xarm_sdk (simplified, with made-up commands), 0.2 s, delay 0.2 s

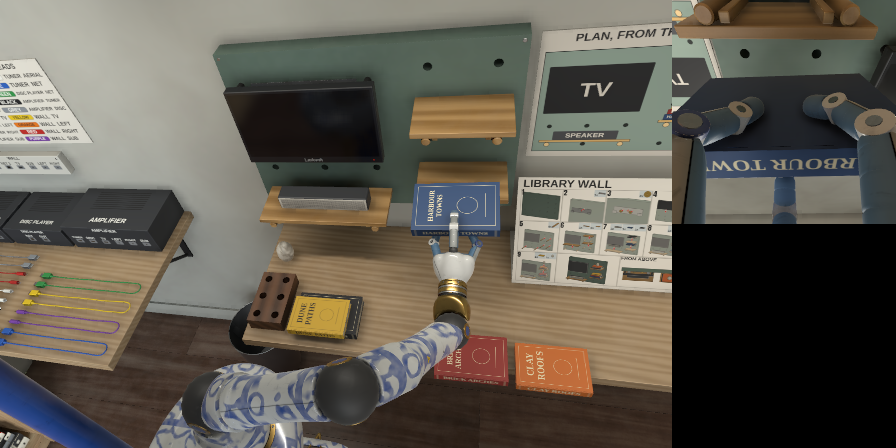R 519 -436 352, 97 1 23, -12 87 48, 37, tips 0 -27 147, 25 12 147, -20 13 146. Base. Camera -224 -468 1186, 63 27 -73, 20 -96 -18
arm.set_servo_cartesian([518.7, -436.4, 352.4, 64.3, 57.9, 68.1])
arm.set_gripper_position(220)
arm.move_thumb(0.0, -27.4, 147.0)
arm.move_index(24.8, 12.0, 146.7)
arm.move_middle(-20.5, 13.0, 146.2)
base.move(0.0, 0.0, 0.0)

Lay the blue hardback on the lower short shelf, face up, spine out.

arm.set_servo_cartesian([570.7, -440.9, 348.2, 76.6, 58.3, 78.3])
arm.set_gripper_position(133)
arm.move_thumb(0.0, -23.8, 146.1)
arm.move_index(18.3, 19.4, 146.0)
arm.move_middle(-7.5, 4.0, 139.3)
base.move(0.0, -0.1, 0.0)
